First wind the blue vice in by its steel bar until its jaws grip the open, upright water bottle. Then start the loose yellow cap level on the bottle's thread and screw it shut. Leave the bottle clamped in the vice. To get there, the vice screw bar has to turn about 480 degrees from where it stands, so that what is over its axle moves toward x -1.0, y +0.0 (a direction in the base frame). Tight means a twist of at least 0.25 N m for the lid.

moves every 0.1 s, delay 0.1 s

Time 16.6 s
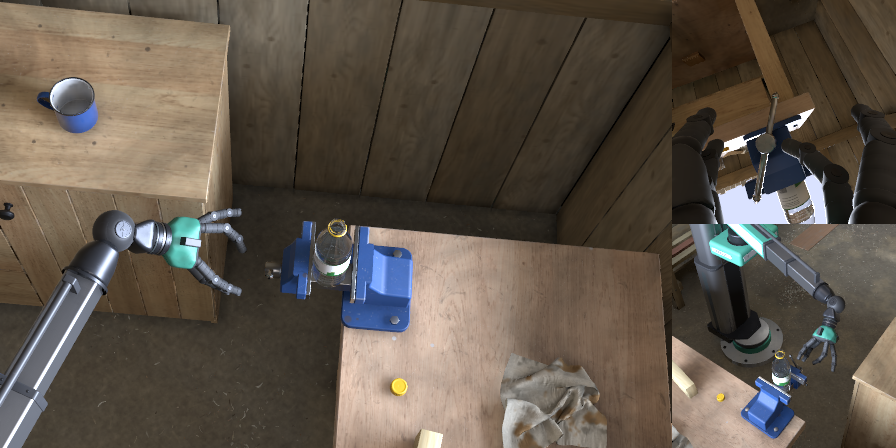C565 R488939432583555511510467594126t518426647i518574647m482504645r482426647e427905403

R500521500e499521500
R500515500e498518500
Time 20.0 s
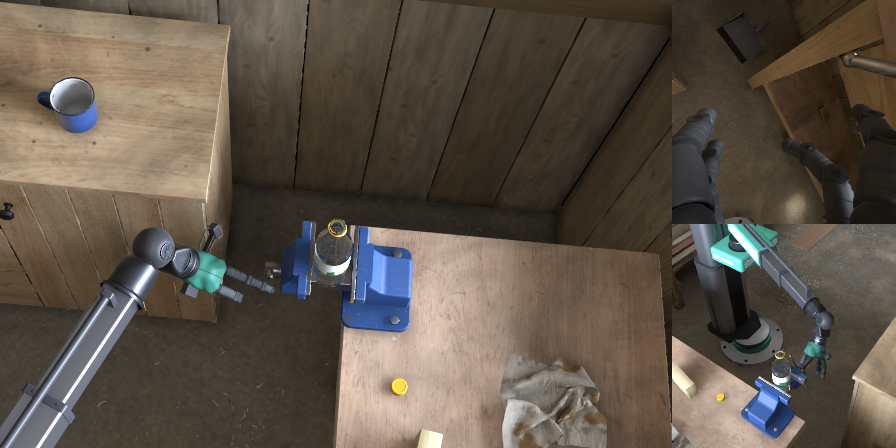C565 R489963426558582503573450455126t518426647i518574647m482504645r482426647e441913401

R506496527500500497500
R505490528499499492500
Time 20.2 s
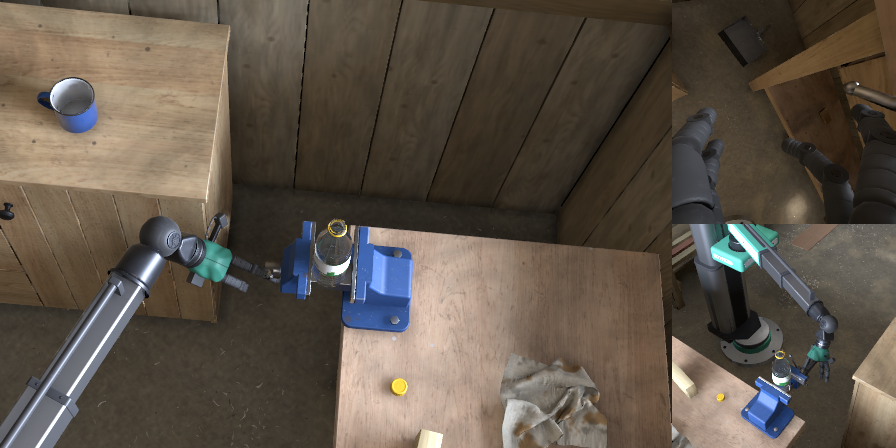C565 R491963431558581503573449454126t518426647i518574647m482504645r482426647e444913406

R507484529499499487500
R509479524499499484500
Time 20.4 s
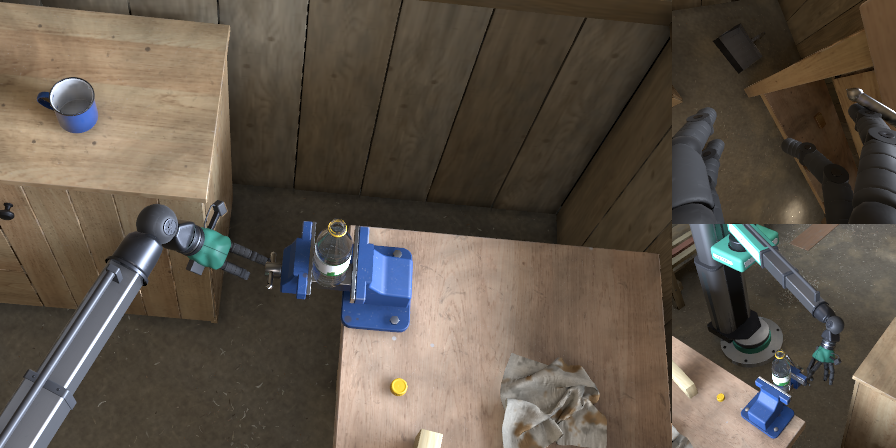C565 R493959438566575502567442454126t518426647i518571648m482504645r482426647e441913415

R510474515498499481500
R510470503498499480500
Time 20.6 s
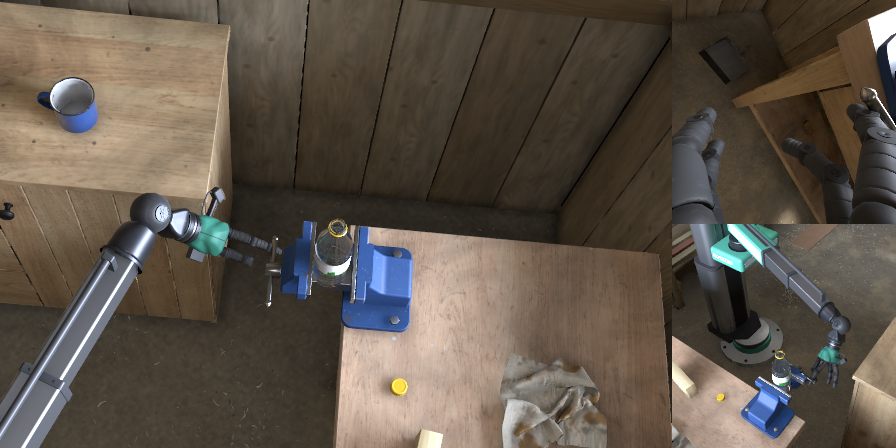C565 R494955442573568502561436454126t518426647i518569648m482504645r482426647e440913417

R510469493498499481500
R508470481498499484500
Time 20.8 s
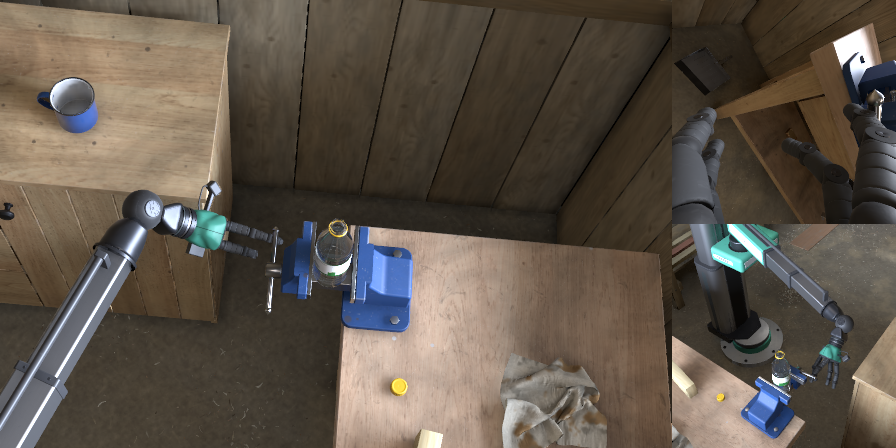C565 R497946441584554501549425455123t518426647i518565650m482504645r482426647e435913417

R506475473499499487500
R504482466499500491500
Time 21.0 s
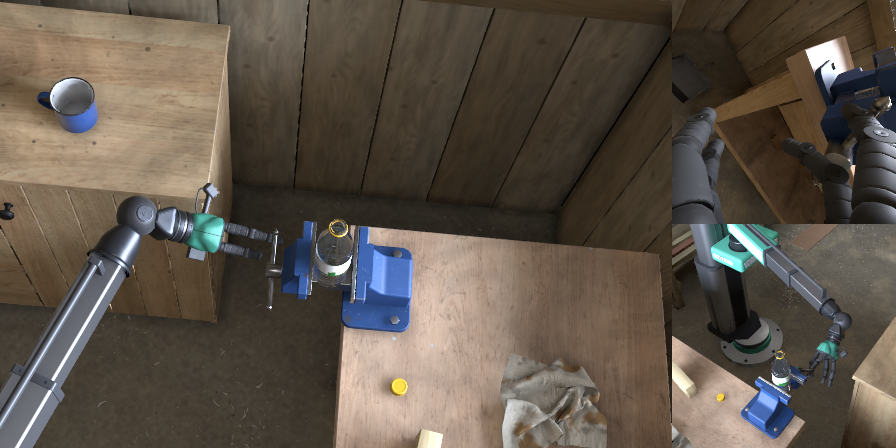C565 R499941436589546502542420457122t518426647i518564650m482504645r482426647e434913412

R502491462500501495500
R499500460501501500500
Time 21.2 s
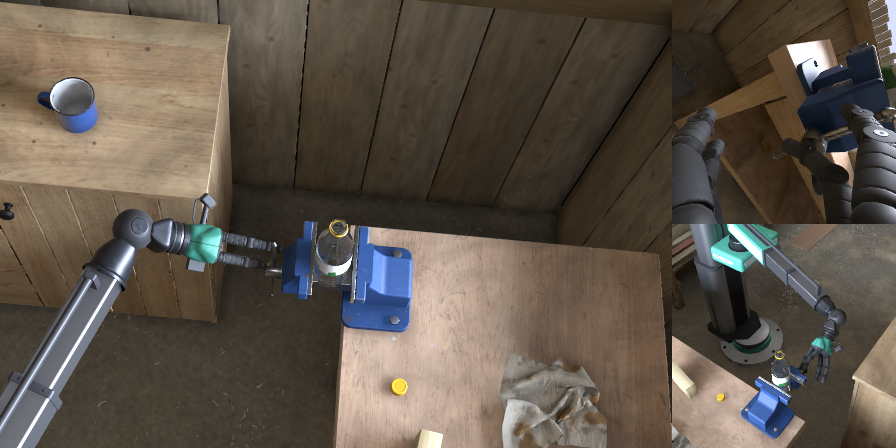C565 R499938429591542501538418457122t518426647i518565650m482504645r482426647e433913405

R497508460501501504500
R494518465501501509500
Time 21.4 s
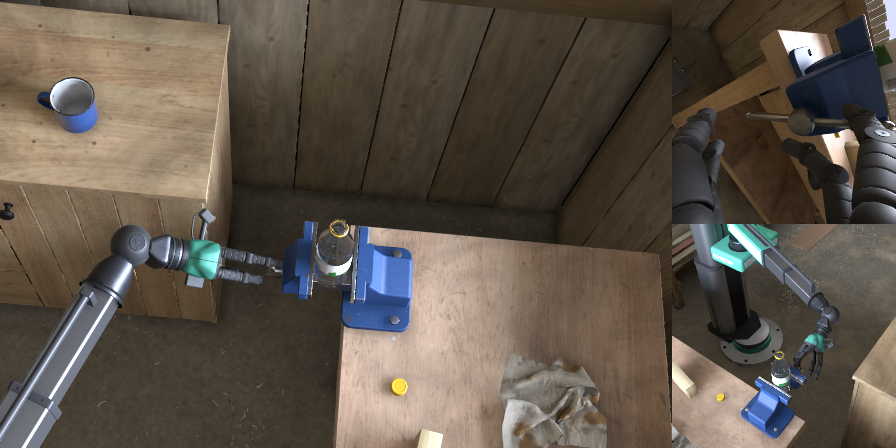C565 R499939423590543502540419457125t518426647i518567649m482504645r482426647e433913401

R491525471502501514500
R490530482502501517500
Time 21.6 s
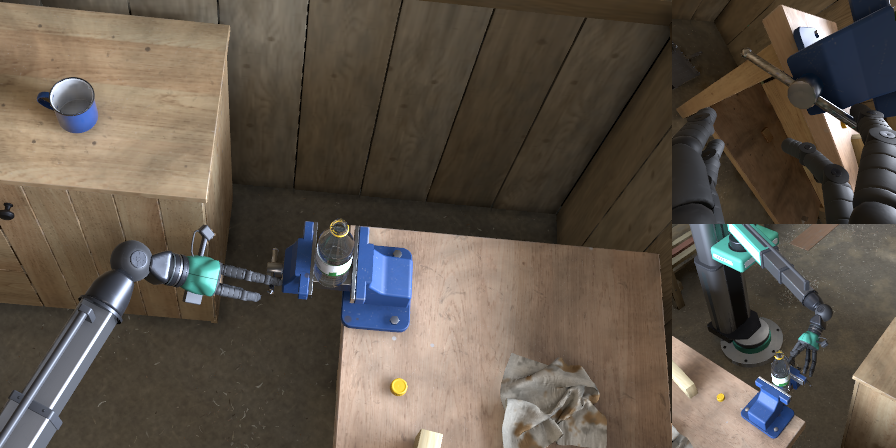C565 R497945415585552502548423457126t518426647i518576646m482504645r482426647e433913391

R491531492502501519500
R492532505502501520500
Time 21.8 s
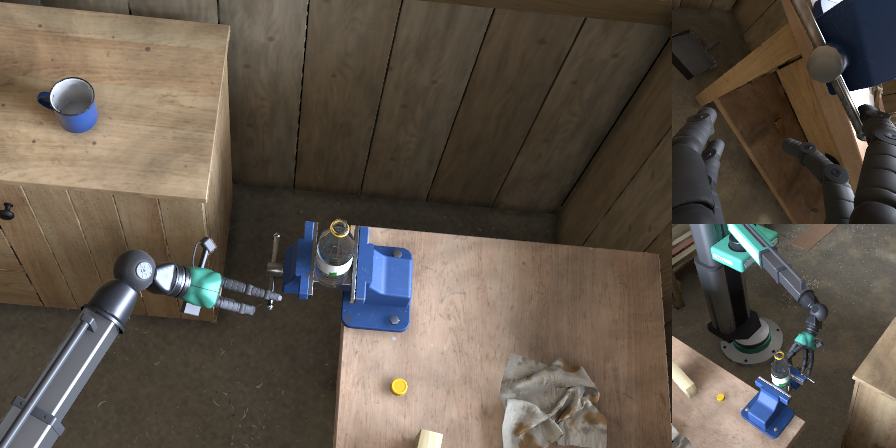C565 R495952413578563502557430457126t518426647i518581644m482504645r482426647e436913389

R493529514502501520500
R495524525502500518500
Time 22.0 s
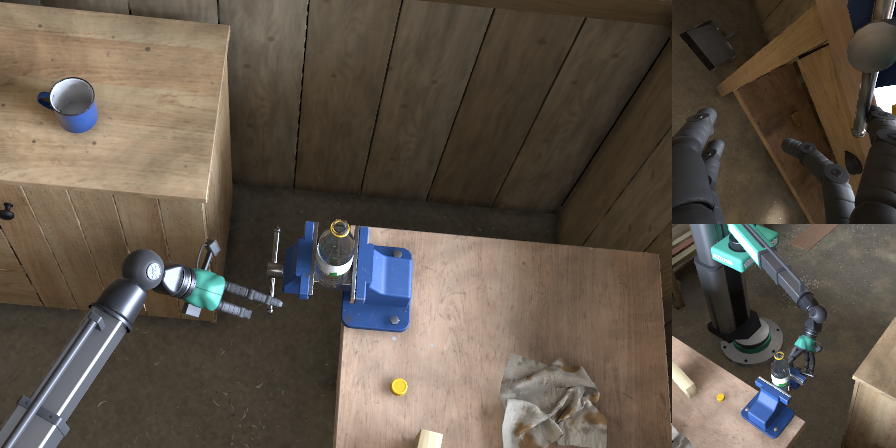C565 R494956414571571502564437456126t518426647i518583642m482504645r482426647e437913390

R497518533501500514500
R500510538501500508500
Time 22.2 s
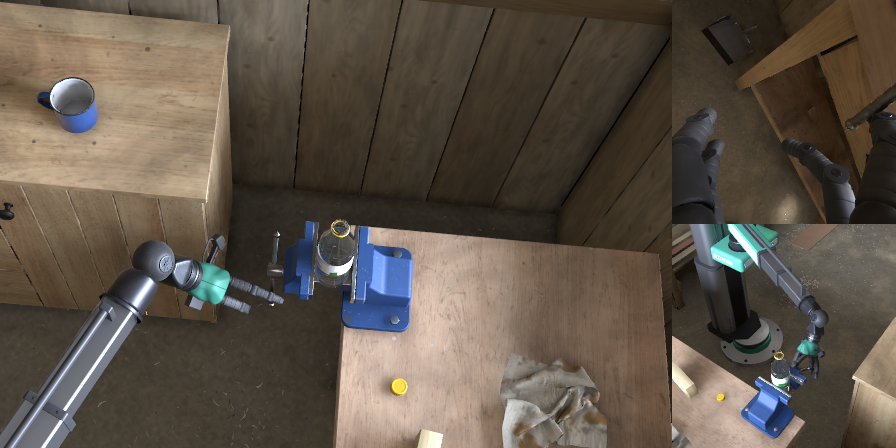C565 R493961420562578502571446455126t518426647i518584642m482504645r482426647e442913395

R502503541500499502500
R504495540499498496500
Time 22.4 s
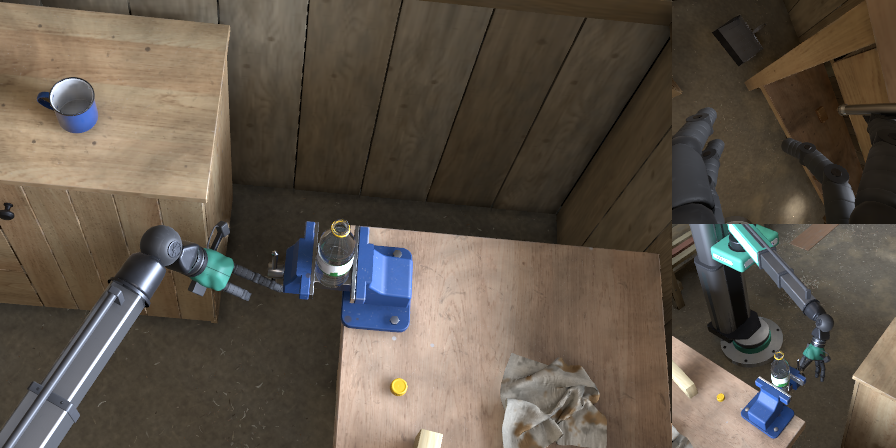C565 R493962429559580502572448453126t518426647i518581643m482504645r482426647e445913406

R506488538499498490500
R509481530498498486500
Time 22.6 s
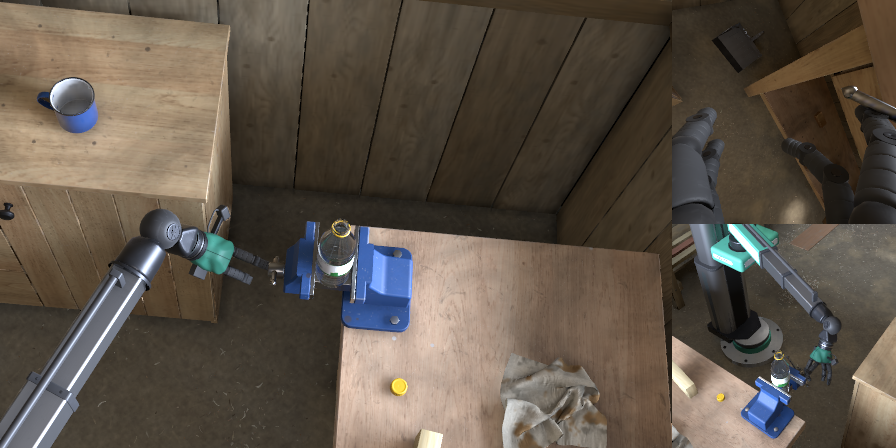C565 R493961435563578502569445453126t518426647i518575646m482504645r482426647e444913410

R510476520498498483500
R510472509498499482500
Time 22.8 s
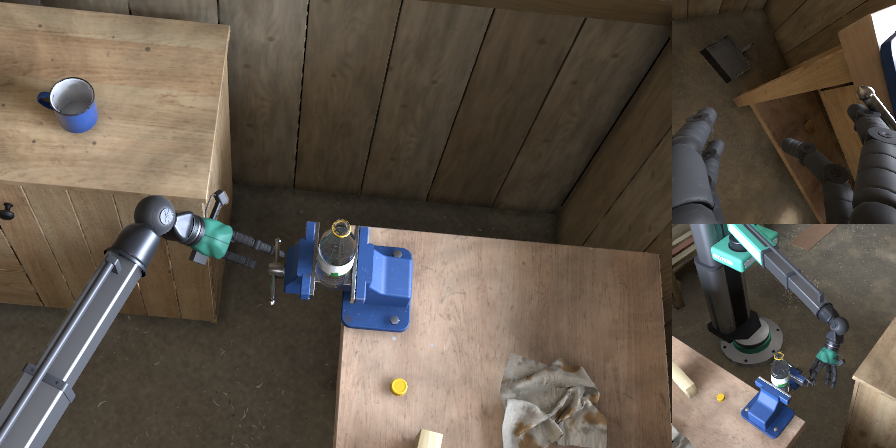C565 R496956441572570502563437454126t518426647i518570648m482504645r482426647e442913416

R509471499498499482500
R508474490498499485500
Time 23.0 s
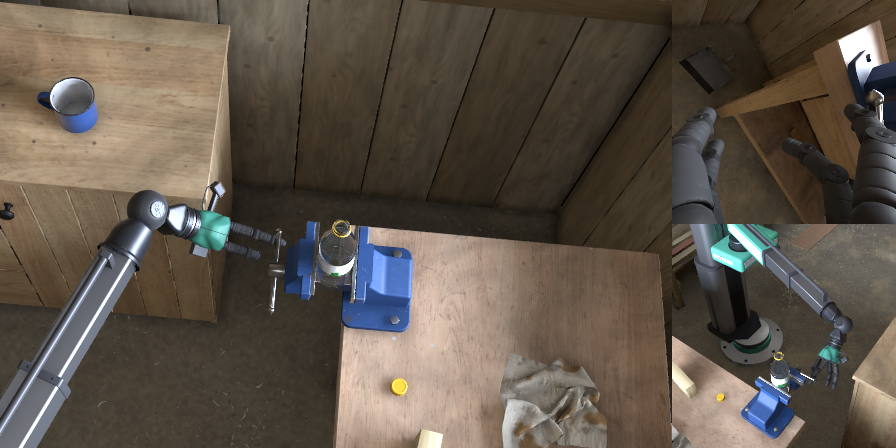C565 R498948442582557502551427455125t518426647i518567649m482504645r482426647e437913418

R506478484498500487500
R505483482499500490500
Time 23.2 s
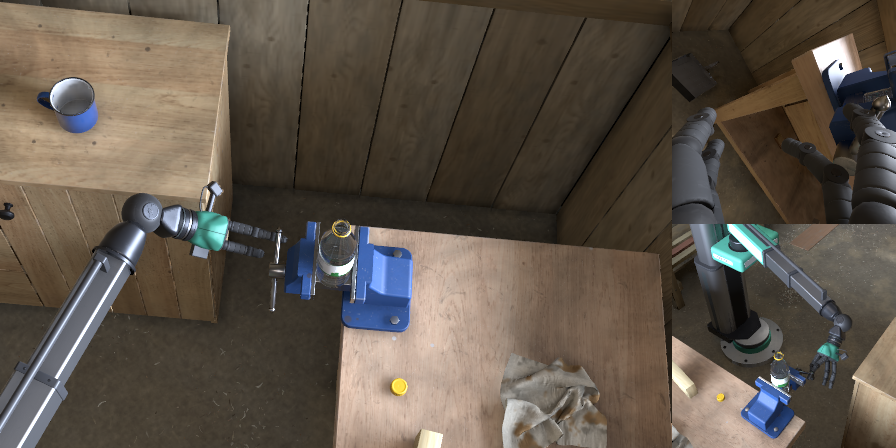C565 R500943439587549501544422456124t518426647i518566649m482504645r482426647e436913415

R503487481500500493500
R502491481500500495500
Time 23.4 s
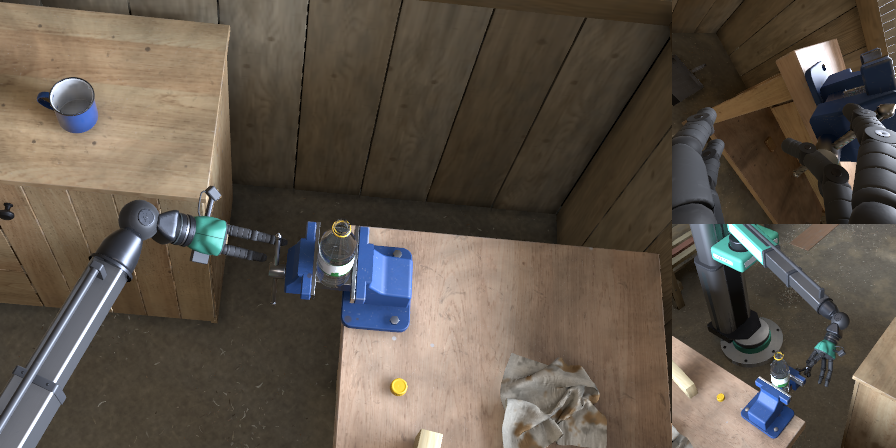C565 R500940436589545501541420457124t518426647i518566649m482504645r482426647e435913413

R501494481500500497500
R500497482
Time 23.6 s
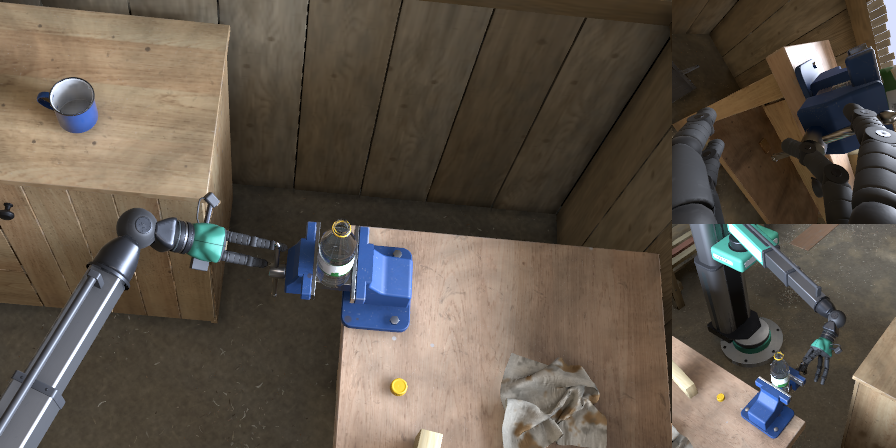C565 R501938431591541502538418457125t518426647i518567649m482504645r482426647e435913407

R500499483
R499500484
